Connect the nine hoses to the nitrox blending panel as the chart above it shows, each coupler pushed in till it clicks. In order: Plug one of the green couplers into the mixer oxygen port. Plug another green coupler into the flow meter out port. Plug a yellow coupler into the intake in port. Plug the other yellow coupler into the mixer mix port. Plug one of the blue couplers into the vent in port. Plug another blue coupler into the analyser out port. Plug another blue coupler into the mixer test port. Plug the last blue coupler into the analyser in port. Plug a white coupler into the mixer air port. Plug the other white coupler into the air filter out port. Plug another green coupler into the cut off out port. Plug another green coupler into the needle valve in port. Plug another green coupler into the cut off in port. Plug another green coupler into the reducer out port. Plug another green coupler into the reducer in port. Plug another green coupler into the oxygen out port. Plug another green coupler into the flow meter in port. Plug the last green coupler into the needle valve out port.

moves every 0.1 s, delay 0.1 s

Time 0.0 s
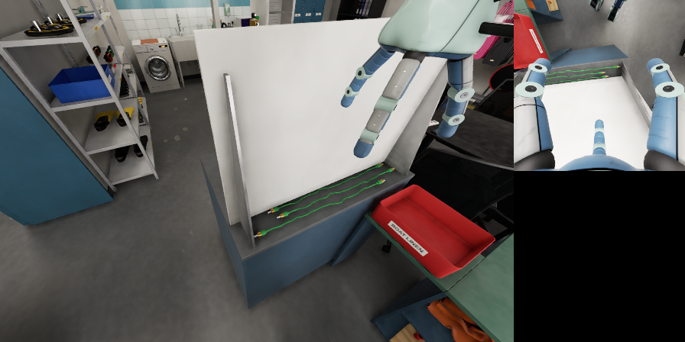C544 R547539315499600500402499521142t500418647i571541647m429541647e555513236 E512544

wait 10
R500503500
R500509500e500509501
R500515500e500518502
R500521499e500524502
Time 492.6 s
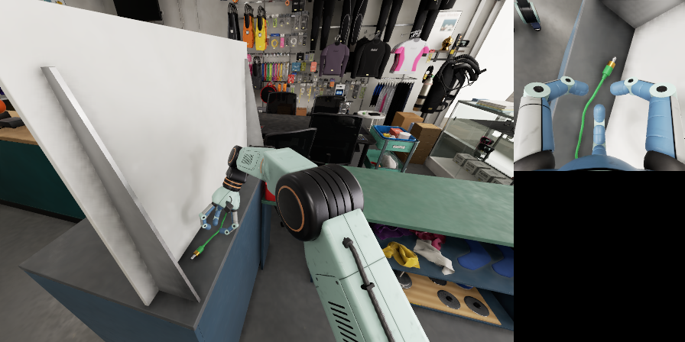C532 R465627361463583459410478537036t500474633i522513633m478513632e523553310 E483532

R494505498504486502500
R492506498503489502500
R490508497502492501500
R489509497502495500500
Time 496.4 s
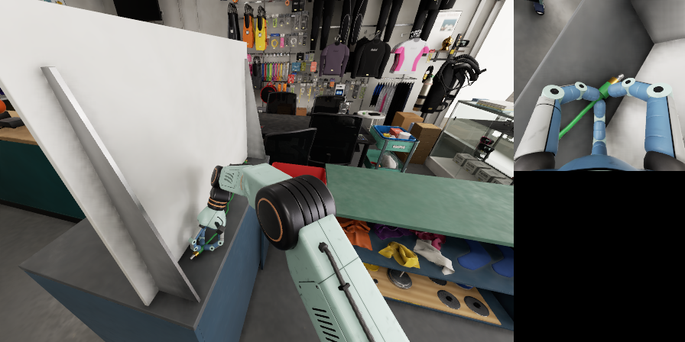C532 R455642353469585457405473516014t500491632i518511631m487508632e516557311 E483532

Ri496498499
Rt500503498
R500500500
R501498500
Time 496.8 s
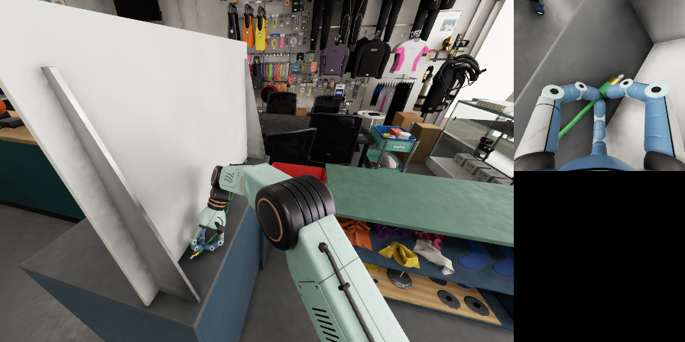C532 R455642353469584457405473516012t500491632i516510631m488508632e516558311 E483532

R502496501i498498499m504497497
R503494501t500504498i497498499m505496497
R503492501t500505497m506496496
R503491502i497498499m506495496
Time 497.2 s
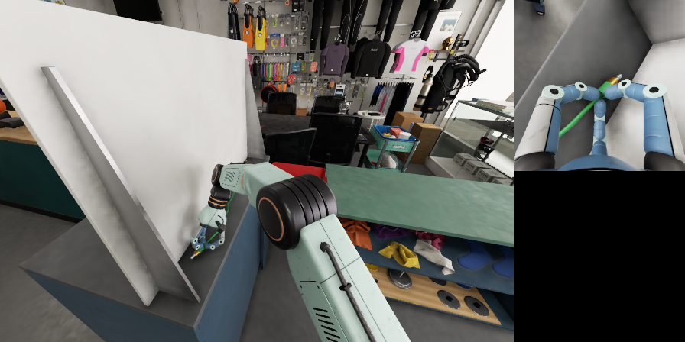C532 R456641354469585457405473516010t500491632i514508630m489508632e516557311 E483532

R504491502t500506496i496498498m507494495
R504491502t500507496i496498498m508494495
R503492502t500507495i496497498m509493494
Rt500508494i495497498m510493493
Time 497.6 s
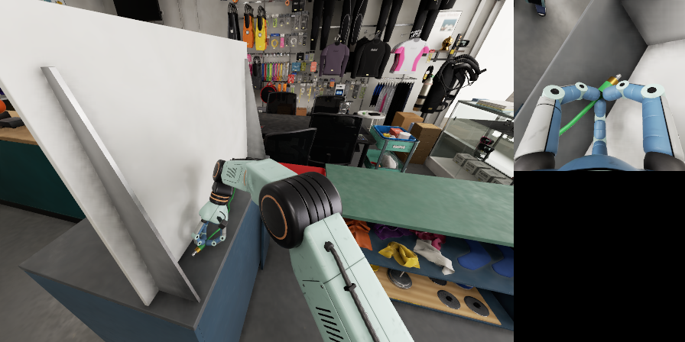C532 R457637354469585457405473516008t500492633i512507629m489508632e517555310 E483532

Rt500509494m510492492
Ri497498499m511491492
Rt500510493i497498498m512490491
R501497501t500510493i496497498m513490491
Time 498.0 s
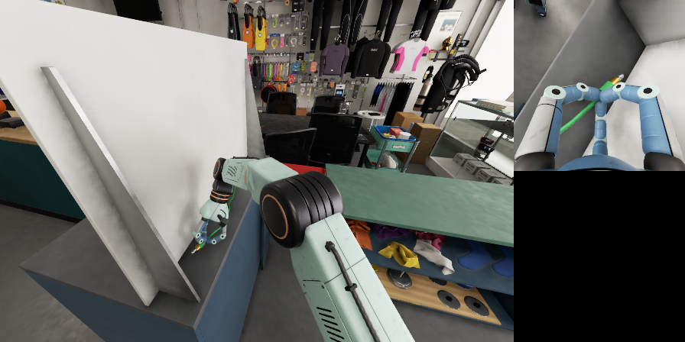C532 R458636355469585457405473516004t500493633i508505628m490509632e518555310 E483532

R502491503t500511492i495497497m513489490
R504483505t500512491i494497496m514489488
R505476507500501500500t500513491i494496496m515488488
R506471508t500513490i493495495m516488487
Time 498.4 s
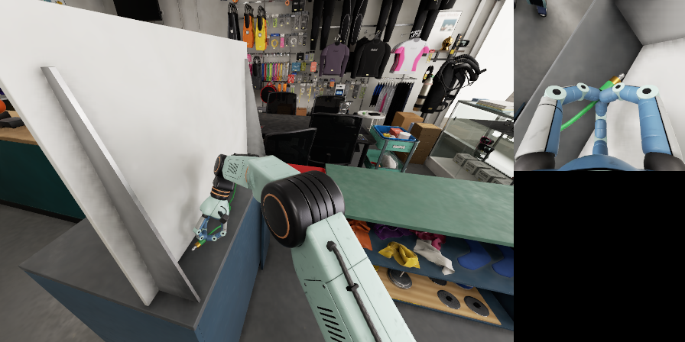C532 R459631356469585457405473516003t500494633i507505628m491509633e519554310 E483532

R506468509t500513490i492495494m516487486
R505466509501501501500t500514489i492494493m517486485
R505466509502503503500t500515488i491494492m518486484
R506466508502505505500i491494493
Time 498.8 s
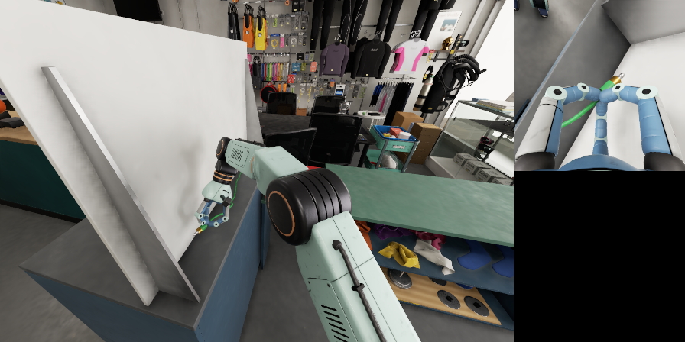C532 R461617360467585459406472518002t500494633i507505628m491509633e521552309 E483532

R506466507502507506500
R505466507502507506500
R505466506501508506500
R505467506500508507500
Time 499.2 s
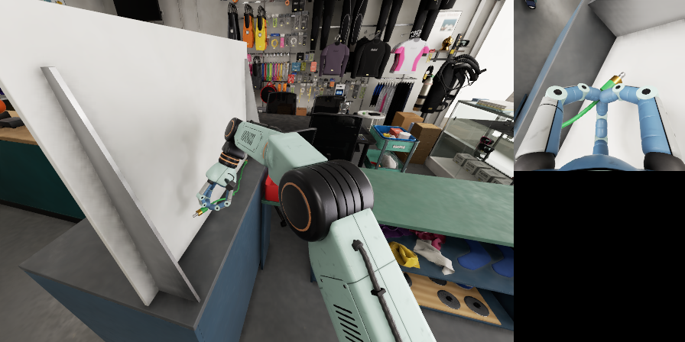C532 R463601364456583465411463526002t500494633i507505628m492510633e526546306 E483532

R505466506500508508500
R505465506500509508500
R505465505500509508500
R505466505499509508500
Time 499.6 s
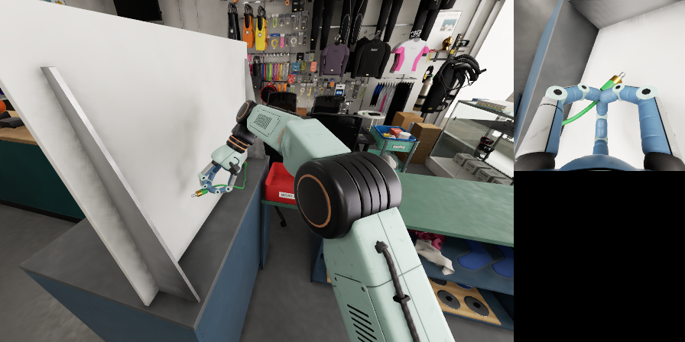C532 R465588366444578471418455536002t500494633i507505628m492510633e530542303 E483532

R506466505499509509500
R506466504498508509500
R505467503498508509500
R505467503498508509500
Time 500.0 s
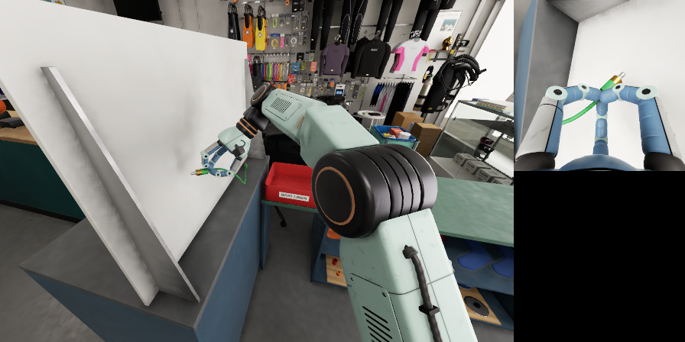C532 R467571369430568478432445548002t500494633i507505628m492510633e536537299 E483532

R506468503497508509500
R505468503497507509500
R505467503497507510500
R506467502497507510500t500516487i490493491m518485482
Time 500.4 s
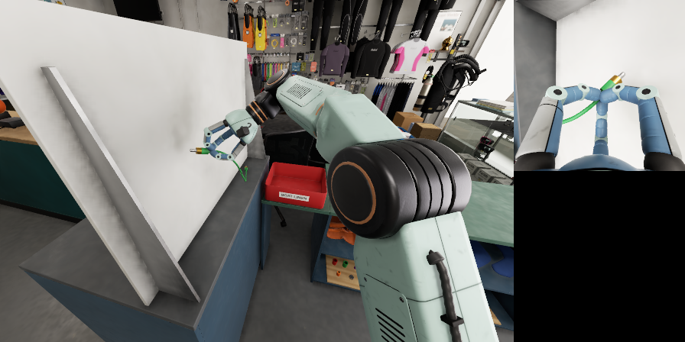C532 R469557370420557484445439558002t500494633i507505628m492510633e539534296 E483532

R507468501496507510500t500517486i488492490m520483480
R506468501496506510500t500519484i486490487m522482477
R506467501496506510500t500520483i485490486m523482476
R507467501496506510500m523482475
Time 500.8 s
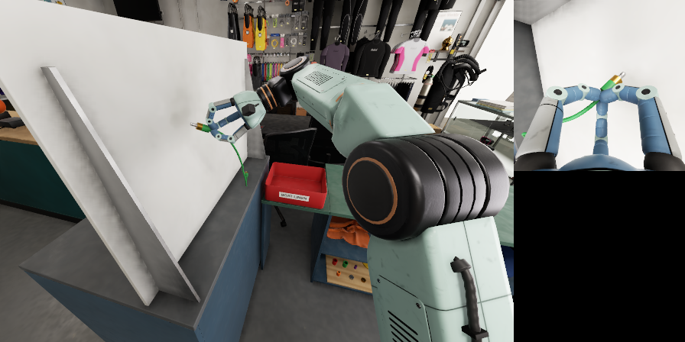C532 R472542371411544490461436566002t500495634i506505628m492510634e542532293 E483532

R508467500496505511500
R508466499497504511500m523481475
R508467499497504511500
R509467498496504511500
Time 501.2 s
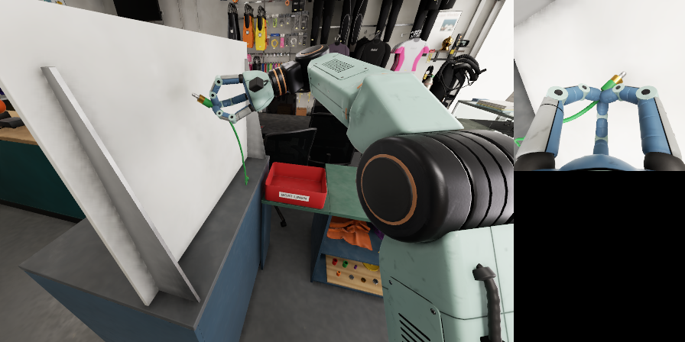C532 R474529371405531494474435571002t500495634i506506628m492510634e544530291 E483532

R510467497496504511500
R510467497497504510500
R511468497497503510500
R512468495497503510500
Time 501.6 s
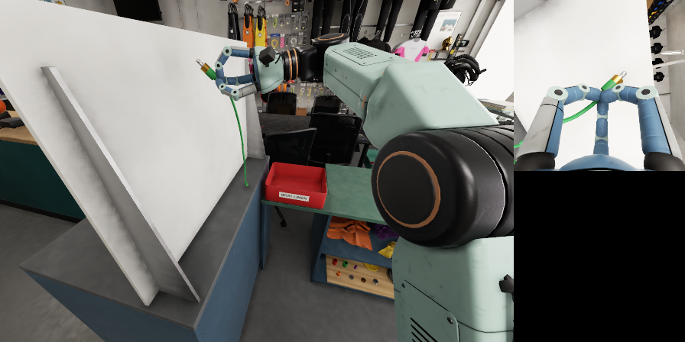C532 R479514371401516499489436576002t500495634i506506628m493510634e546528288 E483532

R513469495497503509500
R515469493497503509500
R516470492498503509500
R517471491498504508500
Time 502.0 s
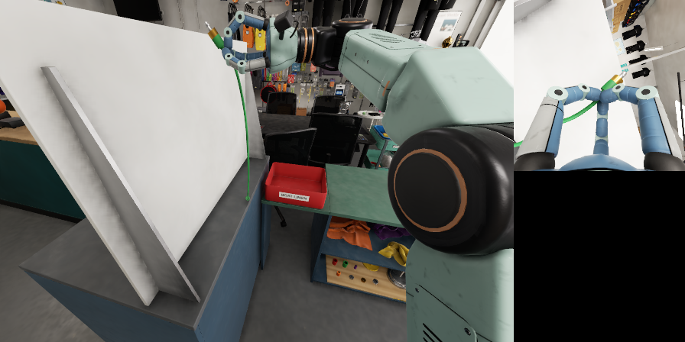C532 R485498368400501504503439579001t500495634i506506628m493510634e548525283 E483532

R519473490498504508500t500519484i486490488m521482477
R521475489497505507500t500515488i491492492m517484483
R523477487497505507500
R524480485497506506500t500517486i488491490m519483480
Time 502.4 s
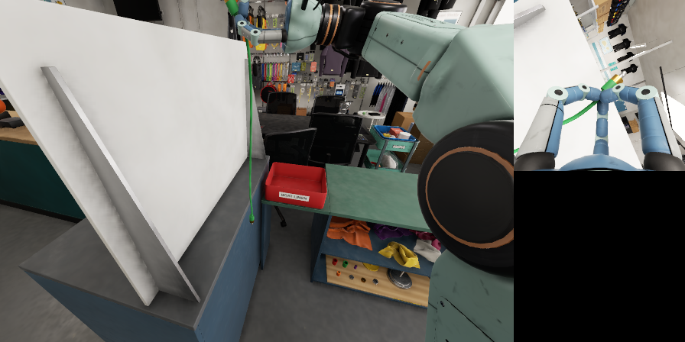C532 R494486364401490511515443581002t500495634i506506629m493510634e549522274 E483532

R525484485496507505500t500519484i486490487m521482477
R522489486496507504500t500521482i485489485m523481474
R519493488497507503500
R514495491498506502500
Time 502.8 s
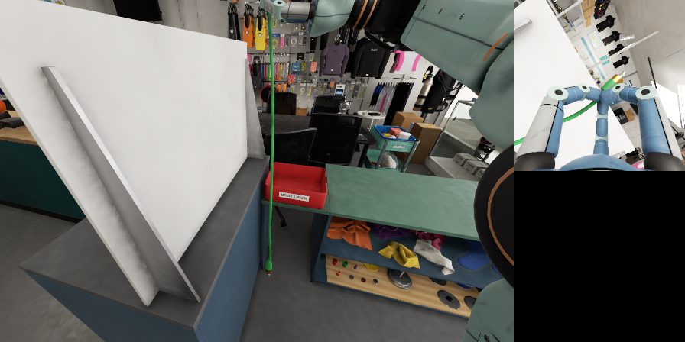C532 R505480358404484521527449582001t500495634i506506629m493510634e548518263 E483532

R509497495499504501500i484489485
R505499498
hold
hold
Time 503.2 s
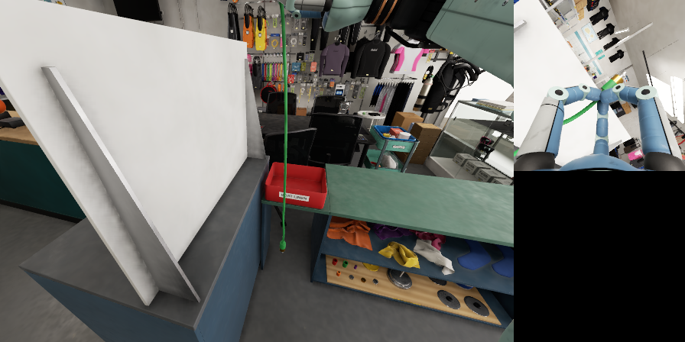C532 R508479356405483526532450581001t500495634i506506629m493511634e547518260 E483532

hold
hold
hold
hold
